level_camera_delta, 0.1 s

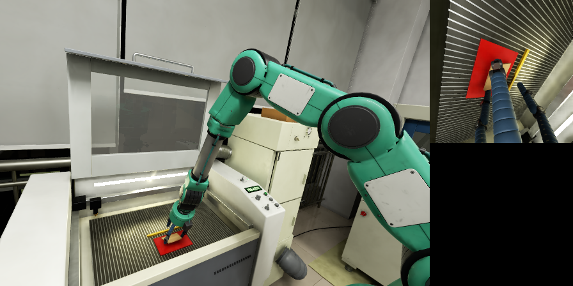R -116 666 812, -25 92 31, -96 -20 -17, 84. Camera 710, 3 23 97, 99 -13 0

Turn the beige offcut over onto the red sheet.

R504509494498500499496
